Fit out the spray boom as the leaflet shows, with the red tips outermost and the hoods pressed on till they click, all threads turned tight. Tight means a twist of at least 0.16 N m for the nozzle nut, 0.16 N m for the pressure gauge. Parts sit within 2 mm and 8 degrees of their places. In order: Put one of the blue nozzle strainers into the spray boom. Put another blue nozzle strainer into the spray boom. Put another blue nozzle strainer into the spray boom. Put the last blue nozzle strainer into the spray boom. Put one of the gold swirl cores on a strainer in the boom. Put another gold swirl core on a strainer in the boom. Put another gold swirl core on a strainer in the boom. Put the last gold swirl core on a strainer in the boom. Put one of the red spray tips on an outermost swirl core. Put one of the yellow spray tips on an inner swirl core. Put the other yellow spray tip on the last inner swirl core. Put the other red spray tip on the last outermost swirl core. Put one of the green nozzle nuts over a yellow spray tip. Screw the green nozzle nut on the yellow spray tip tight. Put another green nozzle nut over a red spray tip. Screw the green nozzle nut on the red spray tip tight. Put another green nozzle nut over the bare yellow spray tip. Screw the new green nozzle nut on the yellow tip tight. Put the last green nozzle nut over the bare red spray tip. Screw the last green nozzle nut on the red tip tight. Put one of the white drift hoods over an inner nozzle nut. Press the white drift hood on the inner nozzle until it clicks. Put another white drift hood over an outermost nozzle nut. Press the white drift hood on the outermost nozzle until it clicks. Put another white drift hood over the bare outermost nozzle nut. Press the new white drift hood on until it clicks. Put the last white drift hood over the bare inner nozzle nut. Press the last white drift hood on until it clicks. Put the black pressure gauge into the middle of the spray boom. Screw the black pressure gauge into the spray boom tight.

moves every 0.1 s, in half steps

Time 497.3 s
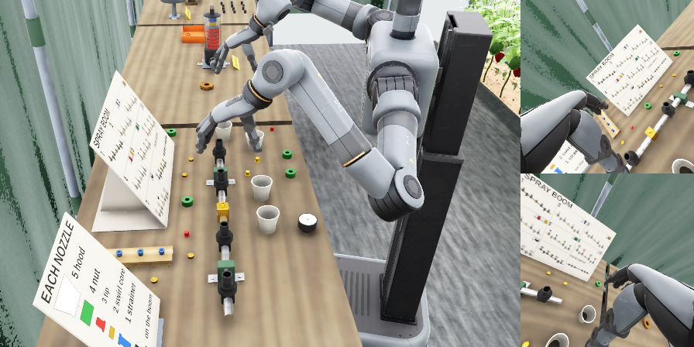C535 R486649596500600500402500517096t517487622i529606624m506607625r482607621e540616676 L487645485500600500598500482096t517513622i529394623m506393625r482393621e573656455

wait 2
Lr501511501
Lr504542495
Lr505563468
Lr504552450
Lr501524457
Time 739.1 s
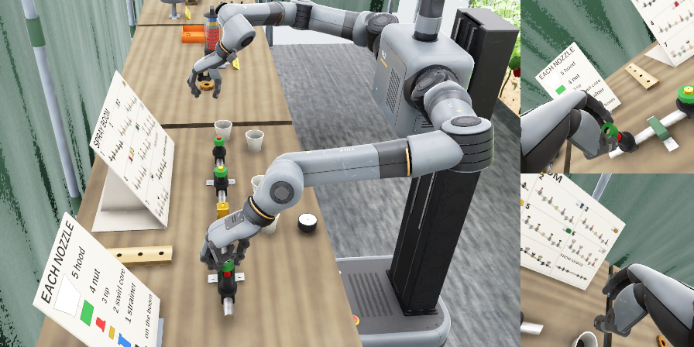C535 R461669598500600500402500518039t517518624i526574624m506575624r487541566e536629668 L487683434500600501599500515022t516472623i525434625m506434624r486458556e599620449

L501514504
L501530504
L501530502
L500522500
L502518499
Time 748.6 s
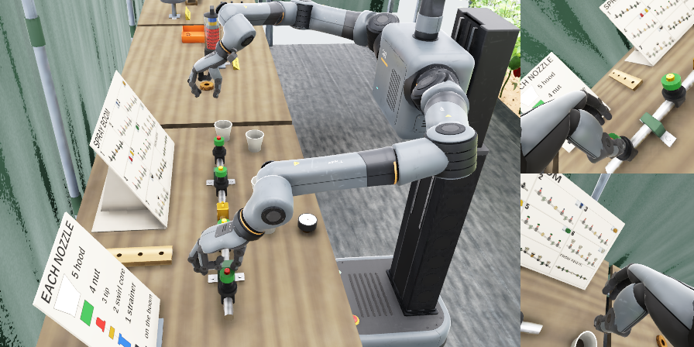C535 R461668598500600500402500518039t517518624i526574624m506575624r487541566e536629668 L483690434500600501599500490045t527484624i526423625m506422624r487460566e592625449

L484504472500496500500t497505500
L470502487500496500500t496500500
R499500503 L466500501t496497500
R499500504 L465500516500498500500t495491500
L472500529501496502500t494486500
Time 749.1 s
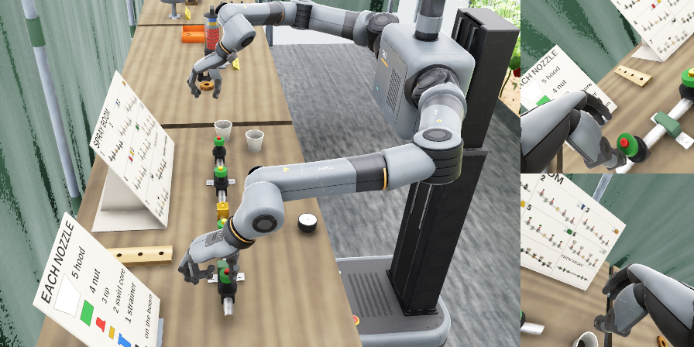C535 R461668597500600500402500518039t517518624i526574624m506575624r487541566e536629668 L478690430501600501600499493058t518498623i526423625m506422624r487460566e586629451

R499502504 L481504538t498482500e496490501
L496508539500498500500t501479500e508486497
L508508535501496502500t507478500
R496502501 L508506531t513477500
L503506527t515477499
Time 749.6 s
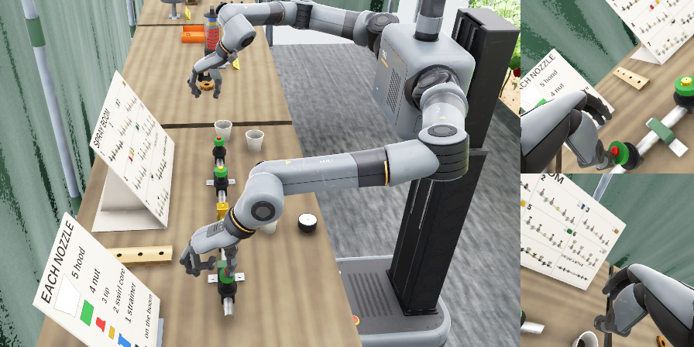C535 R462668597500600500402500518039t517518624i526574624m506575624r487541566e536629668 L479689435501600499600499495051t502490622i526423625m506422624r487460566e589625450

Lt518478499
Lt519478499
Lt522478499
L497506522t523477498
L509506520505496503500t525477498
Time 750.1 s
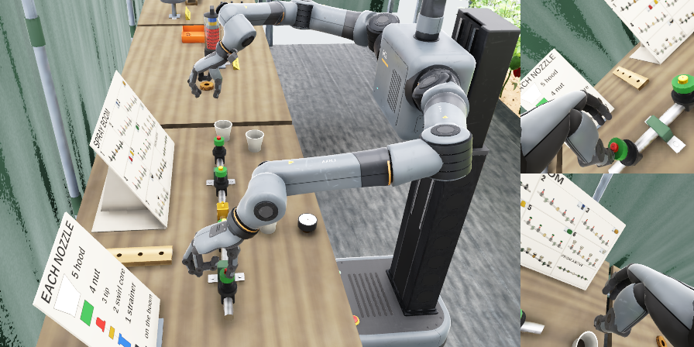C535 R462668597500600500402500518039t517518624i526574624m506575624r487541566e536629668 L480689434501600499600499495046t504485622i526423625m506422624r487460566e590625450

L515508514504494501500t525478497
L512508504504494501500t524481497
L503508497504494501500t522486497
L491508492504494501500t519490498
L477510495504494501500t515492498
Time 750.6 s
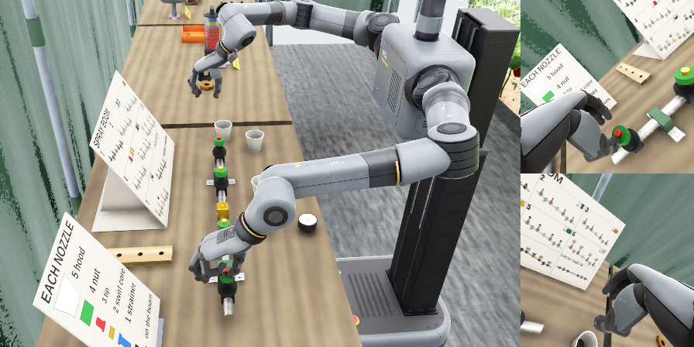C535 R462668598500600500402500518039t517518624i526574624m506575624r487541566e536629669 L483689430501600499600499498036t520475622i526423625m506422624r487460566e592624449

L468510498t511493498
R495504497 L462510507503496501500t508491498
L460510518503494503500t506488498
L463510529503494503500
L474510541t505478498
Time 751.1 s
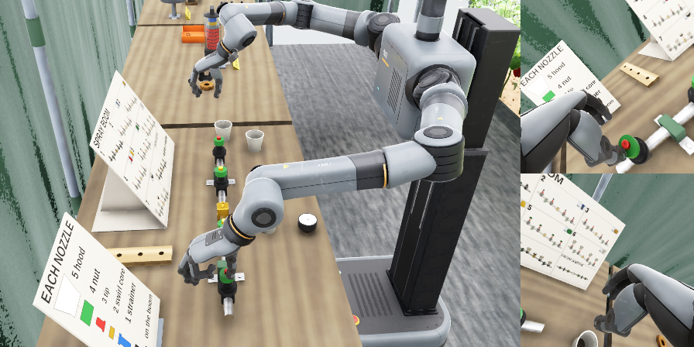C535 R462668597500600500402500518039t517518624i526574624m506575624r487541566e536629668 L478689429502600500600498501054t520493624i526423625m506422624r487460566e586627451

L486510547501494504500t506474497
L497510547t510472497
R494504506 L506510542503494503500t515471496
R494504508 L514510529t517471496
R496504506500502500500 L515510518505494503500t519473496
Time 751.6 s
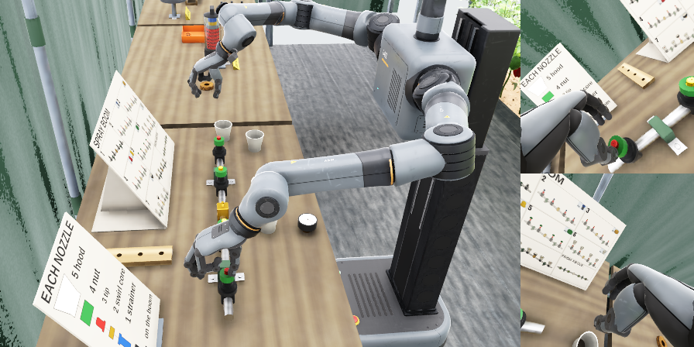C535 R462668597500600500402500518039t517518624i526574624m506575624r487541566e536629668 L482689434501600499600499504044t511484623i526423625m506422624r487460566e592624449

L511510502505494503500t519477496
R495502504 L502510493505494503500t518481496
L489510487503494501500t516485496
L477510487503494501500t512488497
R495504497 L467510490t508488497
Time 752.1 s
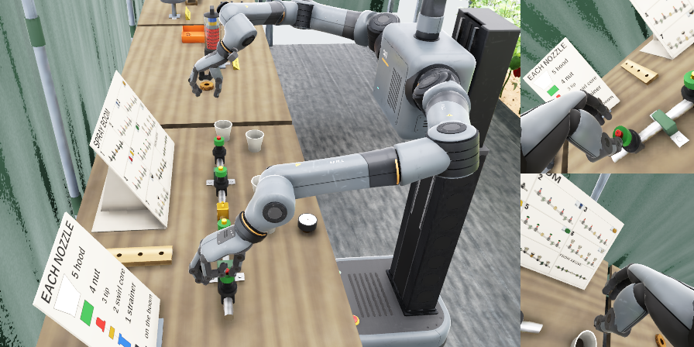C535 R462668599500600500402500519039t517518624i526574624m506575624r487541566e536629668 L483689429502600500600498507040t525479623i526423625m506422624r487460566e592625449

L461512496503494503500t506487497
L456512508t502483497
L461512522501494502500t500478497
L469510534t500472496
R491506499 L479510539499496504500t503468496
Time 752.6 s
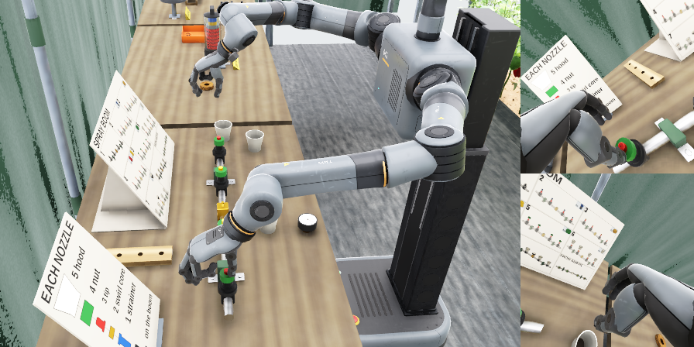C535 R462668598499600500402499519039t517518624i526574624m506575624r487541566e536629668 L478689431503600501599497511056t518495624i526423625m506422624r487460566e587627451

L492510539500494506500t506466495
L503510535t510465495
R493504504 L510510528503496503500t513466495
R494504506 L511510515503494503500t516470495
L510510503t517475495
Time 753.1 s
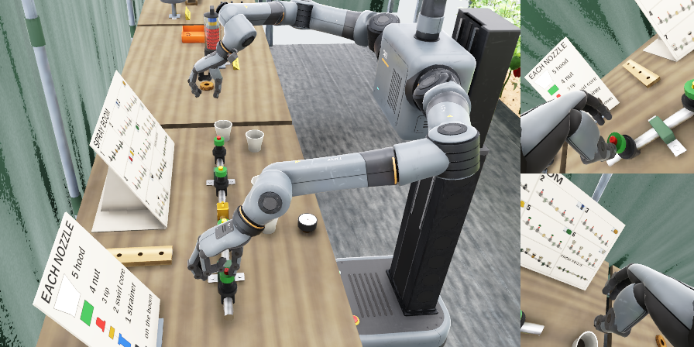C535 R462668597500600500402500518039t517518624i526574624m506575624r487541566e536629668 L483689433502600499599498514040t512479623i526423625m506422624r487460566e593624449

L507510496503496503500t516479495
L504508494t514484496
R496504499 L507510502t503497500i500504500m500504500
R497504497 L510518516t498503501
R497502499 L508522525t497504501i500501500m500499500
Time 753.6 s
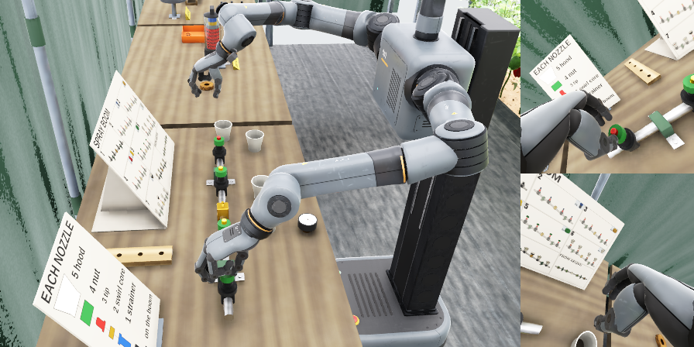C535 R462669598500600500402500519039t517518624i526574624m506575624r487541566e536629668 L486689432500600500599500515028t517470622i526426625m506425624r487460566e597622449

Lt500510502i500501500m500502500
R497502497500498500500 L506524506t501512502i500501500
R496502493 L506524500t502514502
Lt503514502
Lt501502500
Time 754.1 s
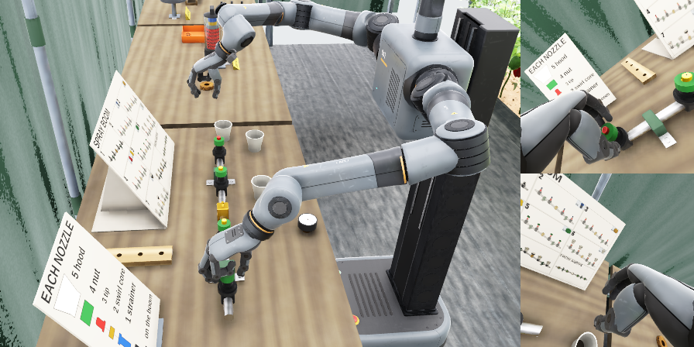C535 R461669598500600500402500518039t517518624i526574624m506575624r487541566e536629668 L487692434501600501599499515039t517483624i526427625m506427624r487460566e597622449

R503498501 L503498501500498500500t500497500
hold
R501500502
L498500501t500495500i500505500m500504500
L496500501t500495500
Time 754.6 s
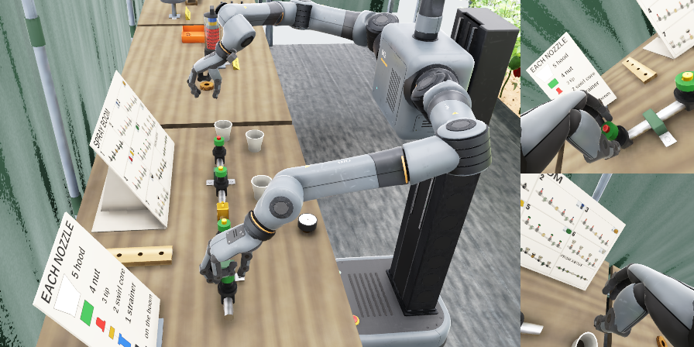C535 R461669598500600500402500518039t517518624i526574624m506575624r487541566e536629668 L487692434501600501599499516035t517479624i526428625m506428624r487460566e598622449

R501500502 Lt500495500i500505500m500504500
Lt500495500i500505500m500504500
R501500504 L499500503500502500500t500496500i500505500m500504500
Lt500499500i500500499m500504500
Lt500494498i500503499m500502499
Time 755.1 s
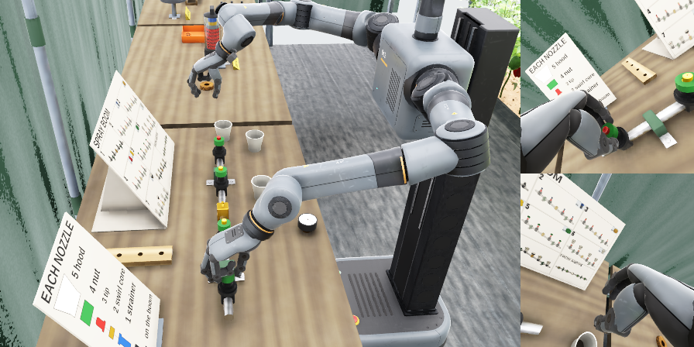C535 R461669598500600500402500518039t517518624i526574624m506575624r487541566e536629668 L487692434501600501599499515025t517475624i525433624m506434625r487460566e597622449

Lt502482495i499508498m500506498r500500498
Lt503473490i499513496m500511495r500500497
Lt502479493i499510497m500509496
Lt502478493i499511497m500510496r500500497
L500498500t503478493r500500497
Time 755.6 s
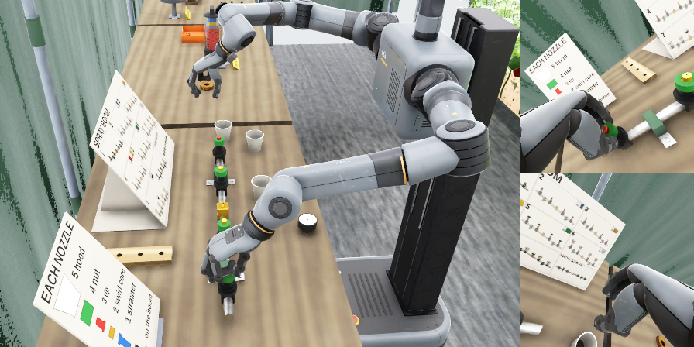C535 R461669598500600500402500518039t517518624i526574624m506575624r487541566e536629668 L487692434501600501599499515021t517472623i525435624m506434624r487460562e597622449

Lt503477493i499512497
Lm500510496r500500497
Lt503476492m500511496
L500498500500508500500t503475492i499513496r500499497
R500500500 L500500500500524500500t503475491
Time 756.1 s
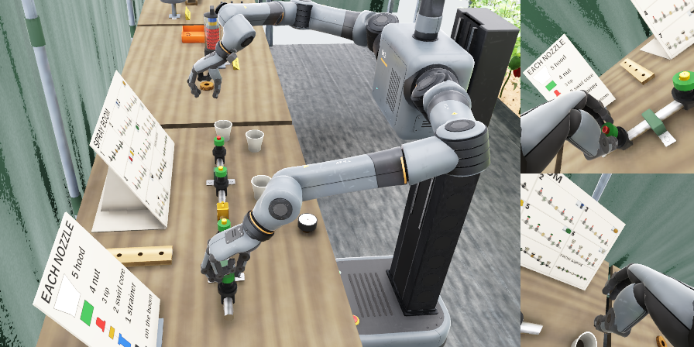C535 R461669598500600500402500518039t517518624i526574624m506575624r487541566e536629668 L487692434501600501599499510021t517472623i525435625m506434624r487459558e597622449

L500500500500536500500t503474491e491496503
L501500502500540500500t503471489i499515495m500512495r500499499
L501500502500540500500i499516495m500513495
L501500504500540500500t499471489m500512495r500499499
L501500504500540500500r500499499
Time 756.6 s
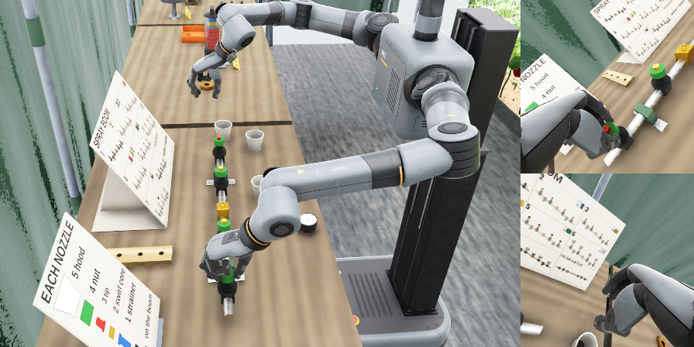C535 R461669598500600500402500518039t517518624i526574624m506575624r487541566e536629668 L487692433500600501597500475020t523471623i525434625m506436624r486458557e594624449

L502500506499542498500
L503500503499542498500t495471489
L502500499500540500500
L502500499500540500500
L502500499500540500500t493473489m500513494
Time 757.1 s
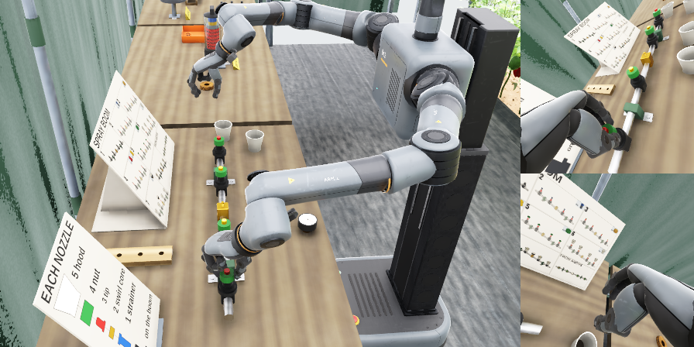C535 R461669598500600500402500518039t517518624i526574624m506575624r487541566e536629668 L487692435500600501581501441017t523469623i525439624m506434624r486457556e586629451

R499500498 L503500495500532500500
Lt493474489i499509496m500515493
hold
hold
Lt492476490
L497498492497502499500t495488496i500505499m500508497
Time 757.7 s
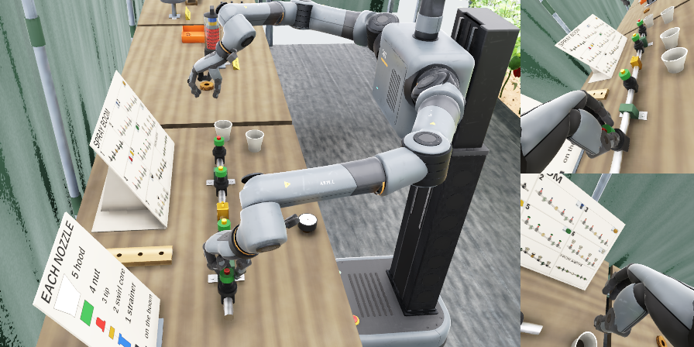C535 R461668598500600500402500518039t517518624i526574624m506575624r487541566e536629668 L488692435500600502575501434015t522468623i525440623m506434624r486457556e582632452

Lt500501500i500501500m500501500
Li500499500m500499500
L497498492t499501500i500499500m500499500
Lt498501500i500498500m500498500
Lt498502500i500498500m500498500
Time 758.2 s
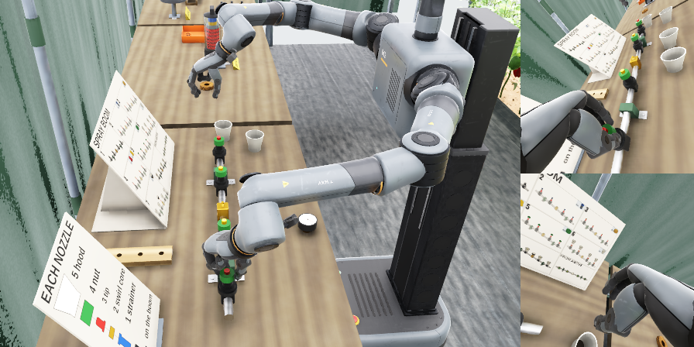C535 R461669598500600500402500518039t517518624i526574624m506575624r487541566e536629668 L487692434501600501574500433021t524471623i525437624m506431624r486457556e581632452

R500500500 Lt496510500i501490500m500492500r500501504
R501500502 L497500497t494512500i501488500m500492500r500503506
Lt494509500i501489500m500495500r500503507
Lt497503500i500496500m500501500r500501506
Lm500502500r500500504
